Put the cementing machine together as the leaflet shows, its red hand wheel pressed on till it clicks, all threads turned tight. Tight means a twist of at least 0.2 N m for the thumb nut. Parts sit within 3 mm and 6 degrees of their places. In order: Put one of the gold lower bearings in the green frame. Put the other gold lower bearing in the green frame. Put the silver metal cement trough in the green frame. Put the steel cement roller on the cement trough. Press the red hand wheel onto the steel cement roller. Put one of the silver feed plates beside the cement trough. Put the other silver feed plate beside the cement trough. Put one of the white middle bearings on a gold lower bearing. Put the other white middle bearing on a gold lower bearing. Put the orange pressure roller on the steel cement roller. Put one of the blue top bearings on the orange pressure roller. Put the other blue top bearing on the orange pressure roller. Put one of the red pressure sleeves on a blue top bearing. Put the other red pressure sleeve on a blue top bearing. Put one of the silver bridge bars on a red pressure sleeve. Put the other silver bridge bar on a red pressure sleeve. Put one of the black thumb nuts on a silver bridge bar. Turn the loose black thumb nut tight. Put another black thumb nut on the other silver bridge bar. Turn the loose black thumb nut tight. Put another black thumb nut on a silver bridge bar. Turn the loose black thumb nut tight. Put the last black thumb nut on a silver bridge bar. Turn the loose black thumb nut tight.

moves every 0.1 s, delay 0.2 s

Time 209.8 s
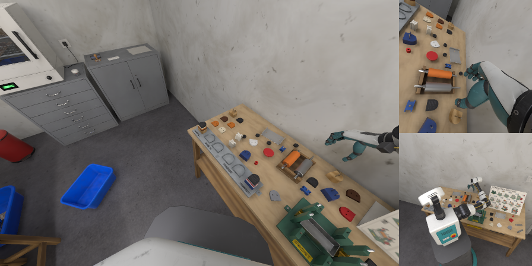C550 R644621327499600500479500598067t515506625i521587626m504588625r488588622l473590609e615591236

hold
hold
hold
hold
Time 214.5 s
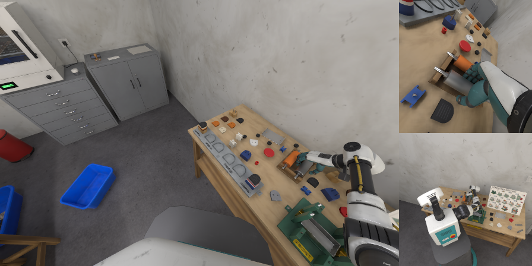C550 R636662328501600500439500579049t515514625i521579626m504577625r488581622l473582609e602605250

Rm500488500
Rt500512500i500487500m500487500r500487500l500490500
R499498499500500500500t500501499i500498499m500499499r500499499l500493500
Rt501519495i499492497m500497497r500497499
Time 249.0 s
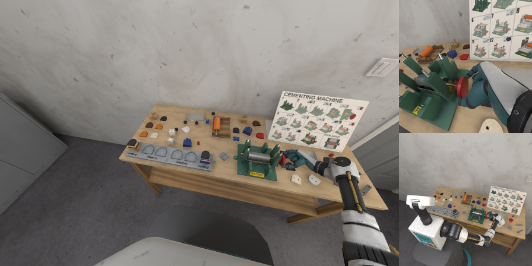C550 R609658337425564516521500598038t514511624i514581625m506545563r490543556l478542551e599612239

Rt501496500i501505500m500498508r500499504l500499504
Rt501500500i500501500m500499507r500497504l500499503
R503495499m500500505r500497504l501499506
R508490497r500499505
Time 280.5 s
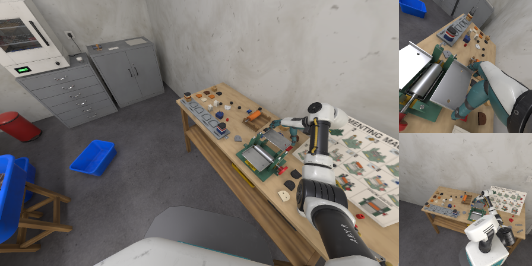C550 R606640361500600499443501582096t514479619i522615620m504614622r488605622l472603603e583605275

R499510499
hold
hold
hold
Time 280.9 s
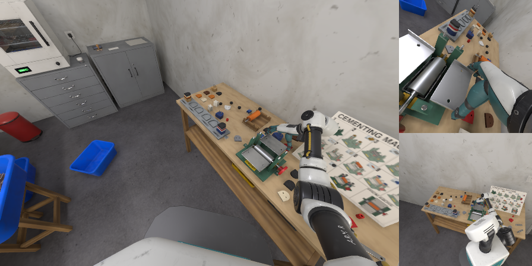C550 R606648361500600499444501583096t515479619i522615620m504614622r488605622l472603603e582606274

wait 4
Rt500511503i498483506
R498497498
hold
hold
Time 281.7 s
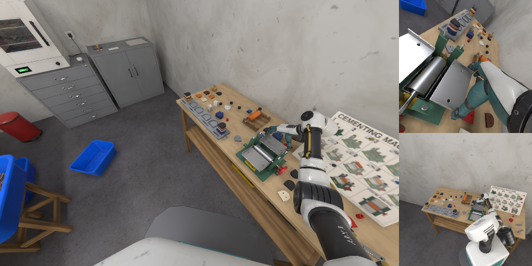C550 R606648361500600499444501583096t516479619i521615620m504614622r488605622l472603603e582606274

Rt497511502
hold
hold
R499499500
R500501500
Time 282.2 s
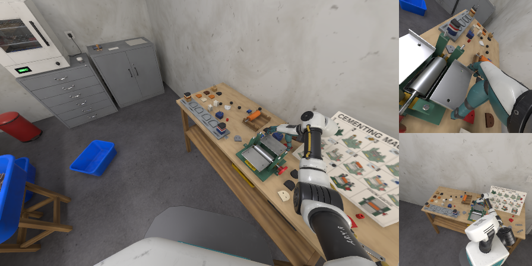C550 R606648360500600499444501583096t516480619i521615620m504614622r488605622l472603603e582607274

R500502500
R500503499
R499504499
R499505499
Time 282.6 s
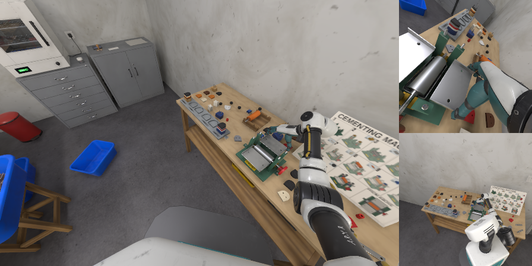C550 R606649361500600499444501583096t516480619i521615620m504614622r488605622l472603603e582606274

R499505499
R499503500t496510502i499482506m501488502
R499502500
R499501499
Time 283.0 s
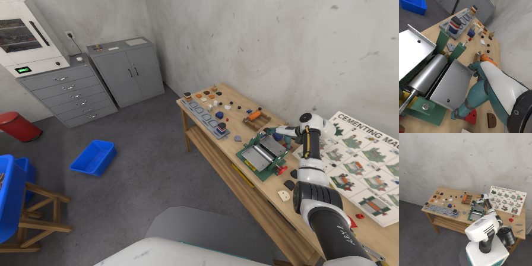C550 R606651361500600499443500582096t516480619i521615620m504614622r488605622l472603603e582606275

R499498499
hold
hold
hold
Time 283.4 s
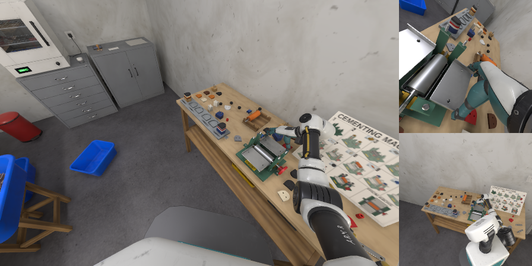C550 R606651361500600500444500583096t515479618i521615620m504613622r488605622l472603603e582606275

hold
R499498499
Rt500506503i500491504m500494502
Rt500501500i500499500m500499500
Rt498498499i500502499m500502499r500502500l500502499
Rt502497498i500503498m500504497r500505498l500504497
Rt502493496i500509493m500508494r500510495l500510493
Rt504493494i499507493m500507494r500514492l500511492
Rt498498497i499503496m500504496r500511493l500510493
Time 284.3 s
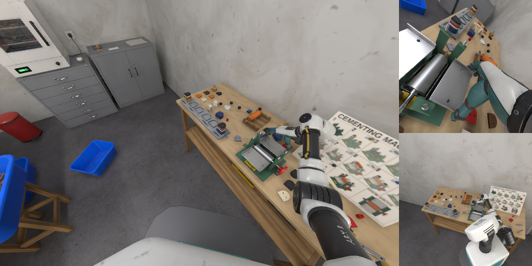C550 R606652361500600499444500583096t516476617i522618618m504616620r488608621l472605601e582606275

Rt497502500i500499500m500500499r500507495
R499495499i500497502l500502498
R499488499l500501499
R499480499
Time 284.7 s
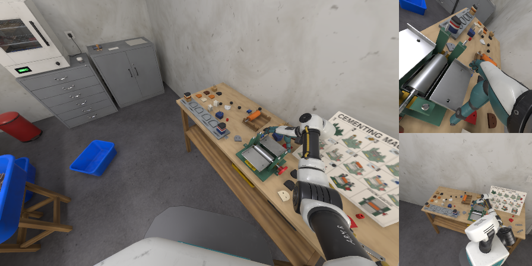C550 R606651361500600499444501583096t515473614i521622614m504621616r488621613l472616593e582606275

R499474499501500500500
R499468498
R499461498
R499454499
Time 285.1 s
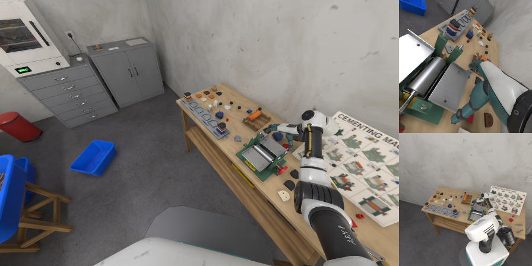C550 R606644361500600500444500583096t515473614i521620615m504621616r488621612l472617593e583606274

R498451499
R498456500
R498474499
R499490499
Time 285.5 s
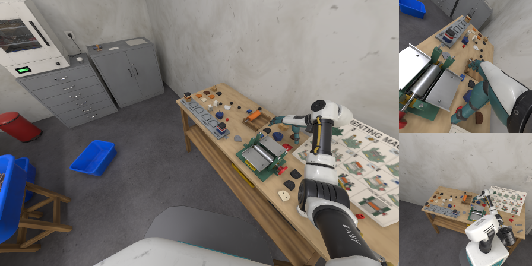C550 R606628361500600500444500583096t515473614i521620615m504621616r488621612l472617593e586602276

hold
hold
hold
Rt500501501i500498502m500499501
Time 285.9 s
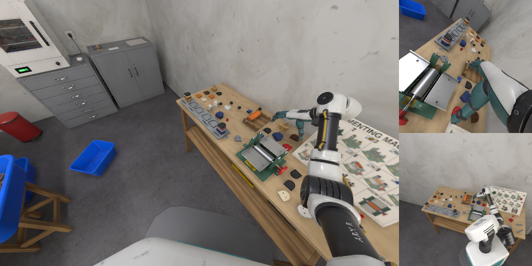C550 R606624361500600500443500582096t515473614i521620615m504621616r488621612l472617593e586601277

Rt501505504i500494505m500496503r500498502
Rt501509506i500490507m500491506r500494505l500497503
Rt502512507i500489507m500488508r499492506l500493506
Rt501510505i500490505m500489506r499491506l499493506
Ri500494503r500490505l500493505
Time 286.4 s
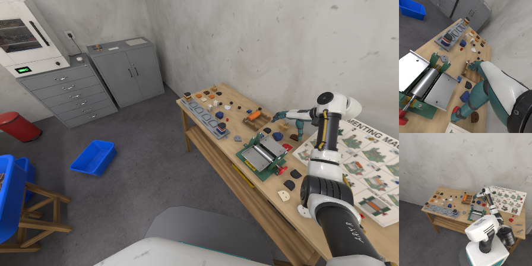C550 R606624361500600500443500582096t515479619i521614620m504615620r488618616l472615594e586601277

Rt499503501l500494504
hold
hold
hold
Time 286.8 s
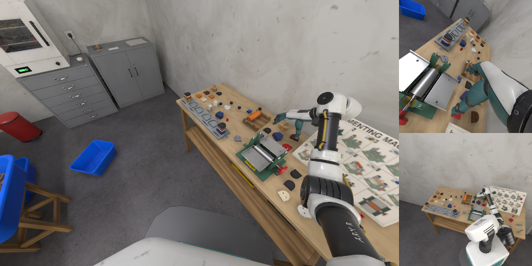C550 R606624361500600500443500582096t516487623i521606624m504607625r488607621l471606601e586601277

B503504498
B510512494
B519522490
B526531486
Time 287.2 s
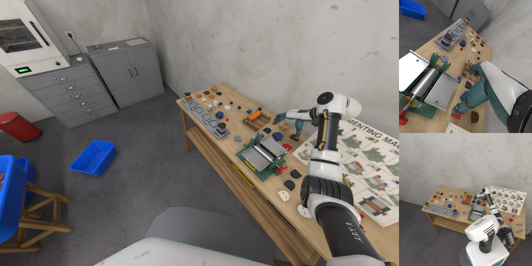C550 R606624361500600500444500583096t515488623i521606624m504606625r488607622l471605602e584601279

B532538483
B538545480
B541548479
B544551477
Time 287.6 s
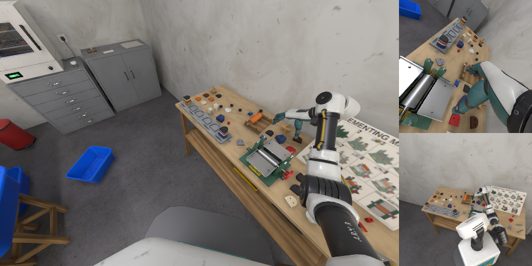C550 R605624361500600500443500582096t515488623i521606624m504606625r488607622l471605602e583601280

B543550477
B541548477
B538544479
B533539482
